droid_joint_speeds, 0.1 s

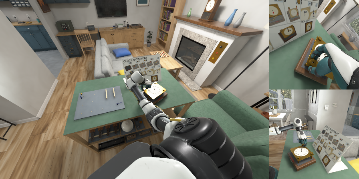R joints 27 18 76 -21 -98 78, 484 -470 100, 0 0 -100, 1 -100 0, 31, tips 15 24 125, 24 69 125, 6 70 125, -10 41 60, -22 40 55. Torso joints 444. Base. Head -35 46. Camera 59 -51 698, 57 -40 -72, -58 -81 0

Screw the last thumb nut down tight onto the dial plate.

[-0.62, 0.54, 0.79, 1.18, 0.83, -1.54, 0.69, 0.000, 0.000, 0.000, 0.000, 0.000, 0.000, 0.000, 0.000, 0.000, 0.000, 0.000, 0.000, 0.000, 0.000, 0.000, 0.000, 0.000, 0.000, 0.00, 0.00, 0.00]
